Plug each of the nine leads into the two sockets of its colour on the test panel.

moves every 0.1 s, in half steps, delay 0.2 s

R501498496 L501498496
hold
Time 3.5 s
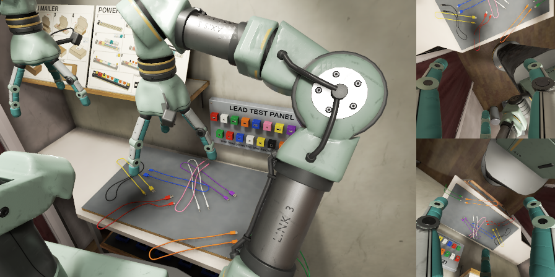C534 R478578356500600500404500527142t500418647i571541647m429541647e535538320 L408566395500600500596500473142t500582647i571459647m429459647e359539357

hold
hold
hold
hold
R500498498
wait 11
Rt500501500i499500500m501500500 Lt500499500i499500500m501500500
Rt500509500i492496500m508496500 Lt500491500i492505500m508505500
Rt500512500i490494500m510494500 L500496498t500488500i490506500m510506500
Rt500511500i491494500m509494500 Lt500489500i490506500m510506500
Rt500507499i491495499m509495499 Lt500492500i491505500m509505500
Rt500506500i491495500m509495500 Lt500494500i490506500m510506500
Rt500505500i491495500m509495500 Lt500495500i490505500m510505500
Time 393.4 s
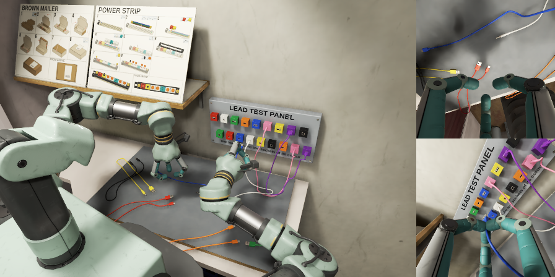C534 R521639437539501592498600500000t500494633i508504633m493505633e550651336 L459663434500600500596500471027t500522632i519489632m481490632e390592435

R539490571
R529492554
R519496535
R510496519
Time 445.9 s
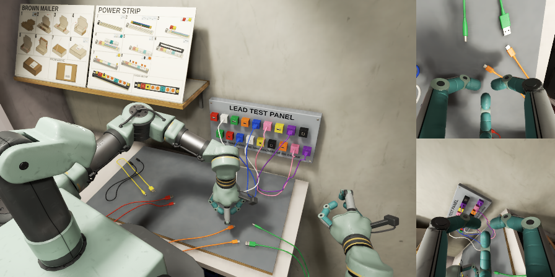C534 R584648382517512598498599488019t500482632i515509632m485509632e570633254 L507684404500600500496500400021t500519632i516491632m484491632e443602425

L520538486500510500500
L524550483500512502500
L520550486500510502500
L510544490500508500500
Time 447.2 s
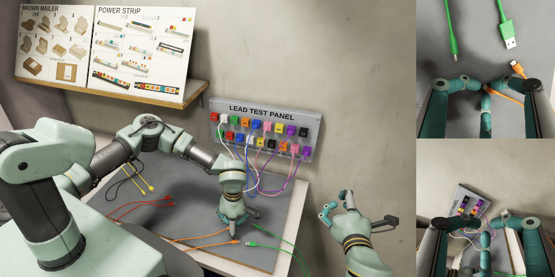C534 R583648382517512598498599488019t500482632i515509632m485509632e570633254 L511695402500600500488500401020t500518632i515491632m484491632e449610422

Lt500496500i496503500m505503500
Lt500500499i499501499m501501499
Lt500498498i498501498m504503497
Li497501497m505503496
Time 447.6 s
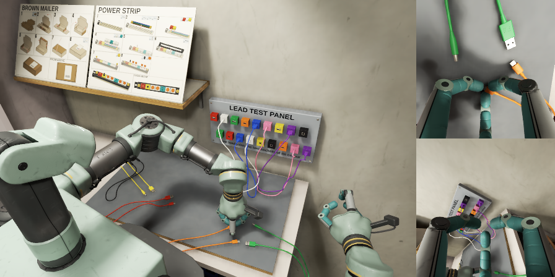C534 R583648382517512598498599488019t500482632i515509632m485509632e570633254 L511695402500600500488500401011t500514633i511494633m487492633e449610422

hold
Li498501499m504503498
hold
hold
R483500502500498500500 L496500499t500496498i496502498m507505496
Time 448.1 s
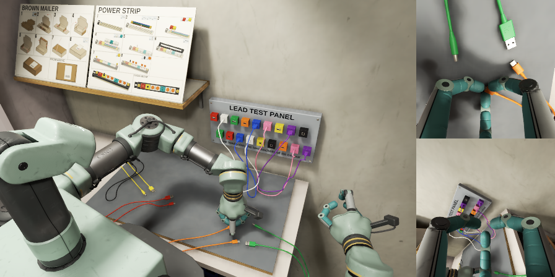C534 R583648382517512598498599488019t500482632i515509632m485509632e570633254 L511695402500600500488500401011t500514632i510494631m487492632e449610422

R468502507 L496496499t500495497i495502497m508506495
R437508514500496500500 L496484499500498500500
R413512521500494500500 L496470501500494500500
R391516526502492500500 L493450503500480500500t500494496m507507494
R381516528502492500500 L489436504498462501500
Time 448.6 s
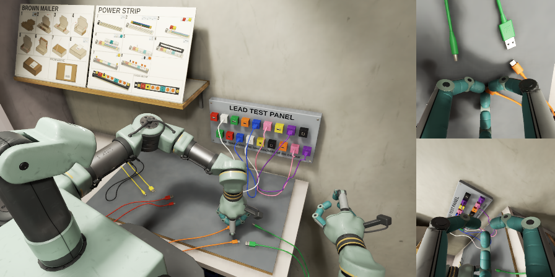C534 R578649383516512598498599488019t500482632i515509632m485509632e570635255 L511695402500600500488500401009t500514632i509495631m488492632e449610422

R376518529502492500500 L485428513497440503500t500496498i500501500m504506496
R376518529502492500500 L479426522497424505500t500498499i501500501m503506497
R376518531502492499500 L473430539497414505500i499501499
R374518530502492499500 L468436550495408505500m504505496
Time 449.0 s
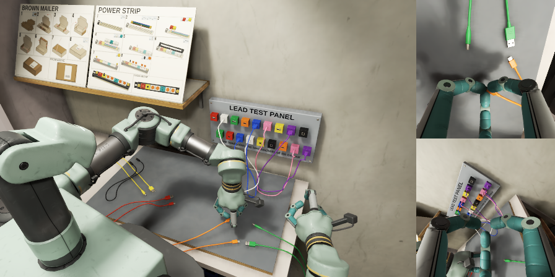C534 R560652388512511599499599489019t500482632i515509632m485509632e569642260 L510685403499600499510499401007t500512631i508495630m489493632e447605423

R374518530502492499500 L468442560493406503500i498501498
R374518530500492500500 L468448567493406503500
R376518531500492500500 L475460572493412503500
R376518531500490500500 L480474576495424503500t500498499i499500499m503505496
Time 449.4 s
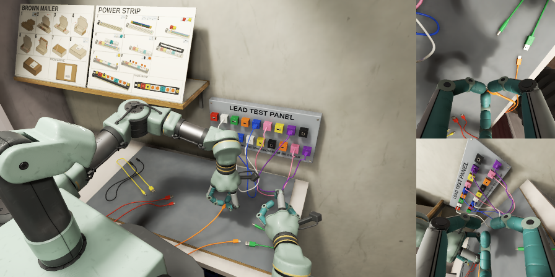C534 R540655393508510599500600490019t500482632i515509632m485509632e566653270 L505675411498600495557497418007t500513631i508496630m489493632e441600426

R376520529502490500500 L489486567496444501500
R376520529502492499500 L492492554498464501500
R379518527502492500500e433578575 L496496534
R385516527502492500500 L496496518500492500500
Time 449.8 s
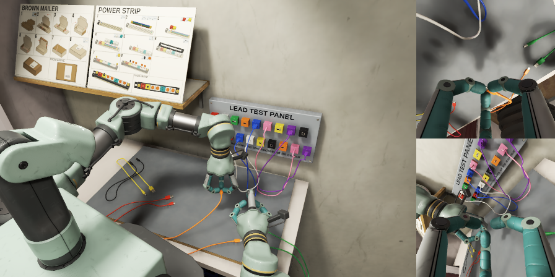C534 R521659398503510599500600490019t500482632i515509632m485509632e561664282 L503671422499600491584496446007t500513631i507495630m489493632e434599429

R407512522 L497498505
R430510517
R457504509500496500500
hold
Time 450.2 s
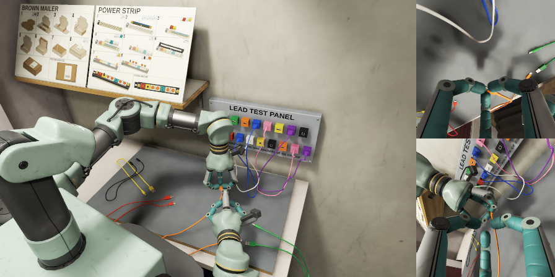C534 R505661402499509600500600491019t500482632i515509632m485509632e550676293 L503671425500600491587496451007t500513631i507495630m489493632e433599430

hold
hold
hold
hold
hold
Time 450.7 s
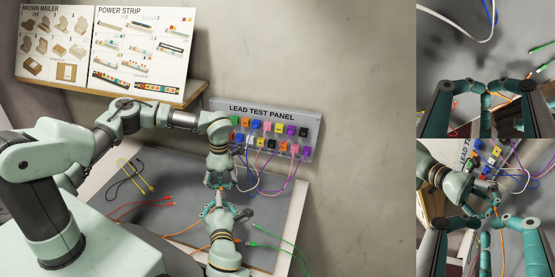C534 R500662403498509600500600491019t500482632i515509632m485509632e547679296 L503671425500600491587496451007t500513631i507495630m489493632e433599430

R500498498 L500498498
hold
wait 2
Lt500498500i500502499m504505496
hold
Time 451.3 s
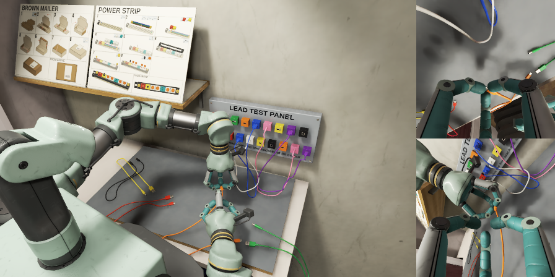C534 R500662403498509600500600491019t500482632i515509632m485509632e547678295 L503671425500600491587496451007t500513631i507495630m489493632e434599429

L497496497
R499498504497500503500
R502502511494500509500
R505506524490500518500
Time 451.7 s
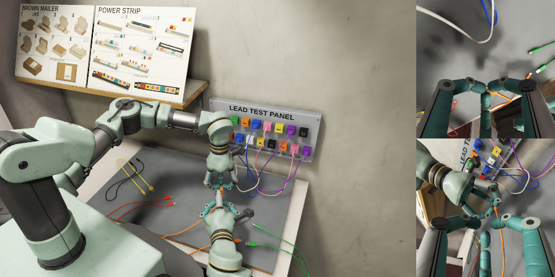C534 R500662403498509600500600491019t500482632i515509632m485509632e547678295 L503671425500600491587496451007t500513632i508496630m489493632e434599429

R506510534486498525500
R509514543486498525500 L498498500
R510516545489498520500
R510518547
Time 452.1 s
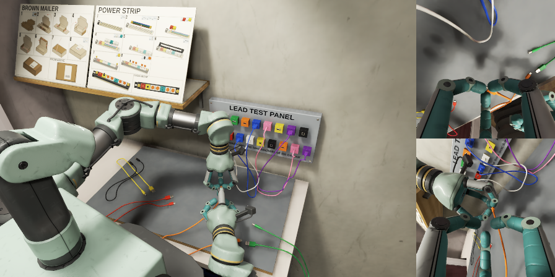C534 R501664407496514599491598485019t500482632i515509632m485509632e548678298 L503671425500600491587496451007t500513632i508496630m489493632e433599430

R508520547 Li499500499
R506518545
R503516540
R503512531
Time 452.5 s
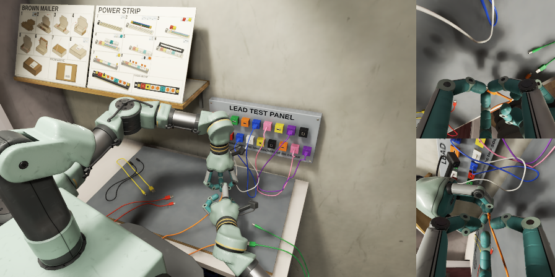C534 R503667413494518598484597482019t500482632i515509632m485509632e548676303 L503671425500600491587496451007t500513632i508496630m489493632e434599430

R500508525
R498504516
Lt500498499i498500499m504506495
hold
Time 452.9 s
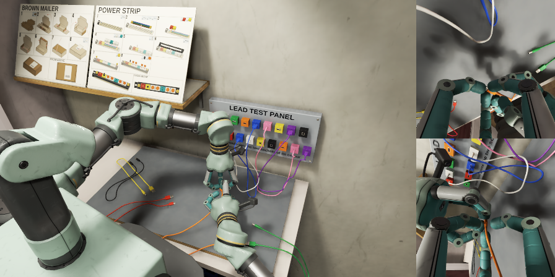C534 R503670420494518598484597482019t500482632i515509632m485509632e547676306 L503671425500600491587496451007t500513632i508496629m489493632e434599430

Lm505506495
Rt500505500i496498500m504498500
Lt500497499
Ri496498500m504498500 Li498501499
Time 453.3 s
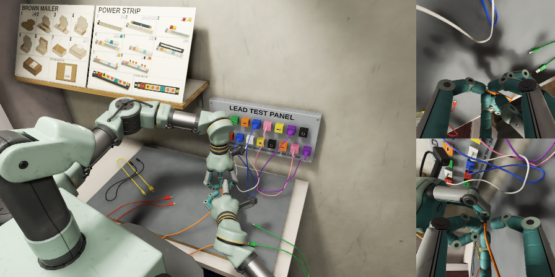C534 R503670420494518598484597482019t500483632i515509632m485508632e546676307 L503671425500600491587496451007t500513632i508496629m488494632e433599430

Rt500504500i496497500m504498500 Lm506506494
Ri496497500m504498500 Li498501498
Rt500504500i496497500m504498500 Lt500497498
Rt500498500i496498500m504498500 Li497501498
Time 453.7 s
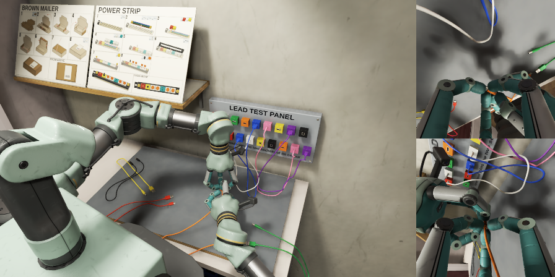C534 R503670420494518598484597482009t500488632i511506633m489506632e546676307 L503671425500600491587496451007t500513632i508496630m488494632e433599430

Rt500502498i496498497m503498497 Lt500497499i499501499m505506495
Rt500507495i490495492m509495492 Lt500498499m504505496
Rt500512492i485492486m514492487
Rt500512491i485491485m515491486
